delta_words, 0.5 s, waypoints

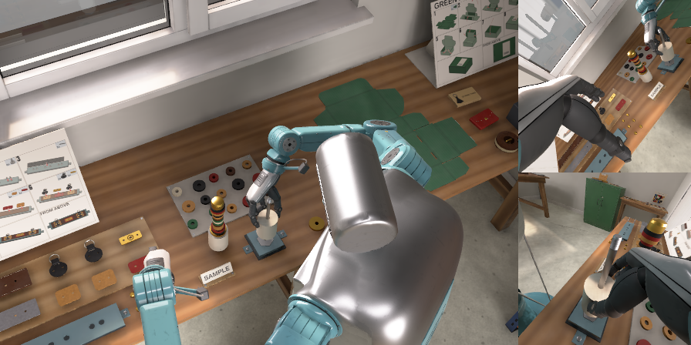R 81 1435 884, 23 89 -39, -87 1 -50, 31, tips 15 15 124, 15 76 125, 7 45 63. L -151 1204 574, 0 100 0, 22 0 -97, 96, tips 15 12 123, 21 -106 124, 4 -106 125. Base. Camera 1558, 3 81 59, 100 -4 0

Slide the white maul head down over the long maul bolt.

R down 42 tipaway 0 close 15t501517498i502483497m500500500 L right 0 B500500500
